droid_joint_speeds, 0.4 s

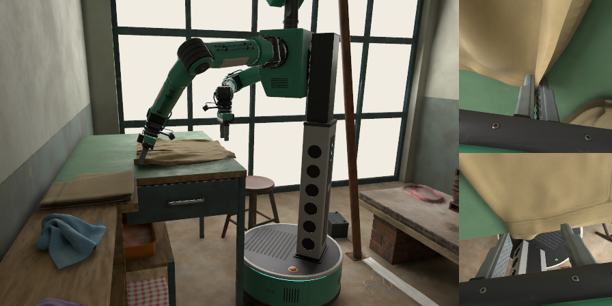R joints 67 -16 -103 95 67 -86 70, 288 226 896, 0 0 -100, 69 -72 0, 63. L joints 80 76 -120 98 -129 47 -91, 505 580 831, 27 25 -93, -68 73 0, 4. Torso joints 731. Base. Camera -469 1648 1225, 44 -86 -25, -89 -46 1

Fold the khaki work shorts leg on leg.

[-0.01, -0.03, -0.01, -0.02, 0.00, 0.00, -0.02, 0.43, -0.01, 0.05, 0.00, 0.01, 0.00, -0.01, -0.01, 0.94, 0.000, 0.000, 0.000, -0.035]
